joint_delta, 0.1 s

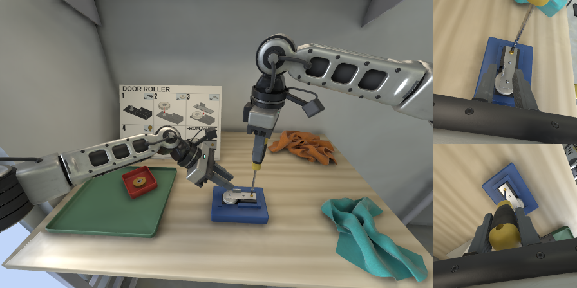R joints 101 42 -86 100 -80 99 4, 443 -172 218, 0 0 -100, -83 56 0, 33. L joints 77 15 -89 73 -59 53 -62, 469 -106 100, -17 -75 -64, -98 22 0, 25. Torso joints 359. Base. Head -9 34. Camera 127 -14 470, 81 -13 -57, -16 -99 0

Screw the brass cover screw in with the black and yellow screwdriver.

R486499518501491511228490 B500500500 E501500
